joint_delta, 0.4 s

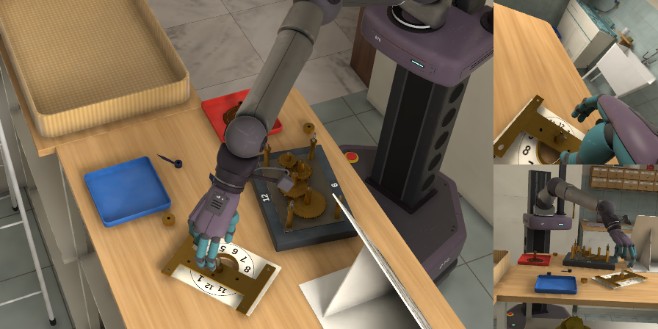R joints 6 77 47 37 -52 41 9, 825 132 82, -1 0 -100, 96 26 -1, 57, tips 15 11 124, 23 83 125, 7 83 126, -10 40 66, -22 39 60. Torso joints 694. Camera 1488 802 1363, -50 -46 -74, -71 70 4

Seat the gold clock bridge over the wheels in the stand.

R494515507476503502477501t500499500i500500500m500500500r500500500l500500500
